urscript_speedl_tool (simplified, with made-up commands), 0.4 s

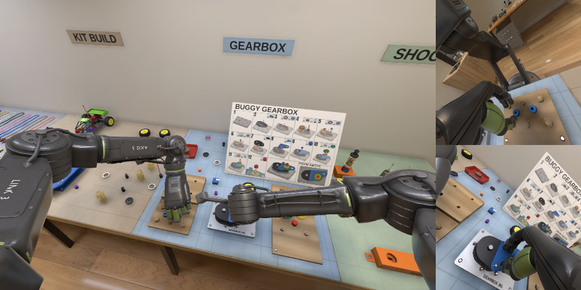R 62 564 333, -1 100 0, 20 0 98, 22, tips 13 27 124, 23 64 125, 6 65 125, -10 40 66, -21 39 59. L -137 575 334, 2 100 1, -11 -1 99, 24, tips 15 -27 124, 24 -66 125, 6 -66 126, -10 -40 66, -21 -39 60. Base. Camera 627, 0 65 76, 100 0 0

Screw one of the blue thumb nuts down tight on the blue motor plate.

right: speedl(in_tool([0.000, -0.002, -0.014, 0.00, 0.00, 0.00]), a=5)
right: rq_move(181)
right: set_thumb([0.006, -0.006, 0.000])
right: set_index([0.001, 0.018, 0.002])
right: set_middle([0.001, 0.015, 0.002])
right: set_ring([0.000, 0.000, 0.000])
right: set_little([0.000, 0.000, 0.000])
left: speedl(in_tool([-0.002, -0.001, 0.009, 0.00, 0.00, 0.00]), a=5)
left: rq_move(191)
left: set_thumb([0.000, 0.000, 0.000])
left: set_index([0.000, 0.000, 0.000])
left: set_middle([0.000, 0.000, 0.000])
left: set_ring([0.000, 0.000, 0.000])
left: set_little([0.000, 0.000, 0.000])
set_base([0.000, 0.000, 0.000])
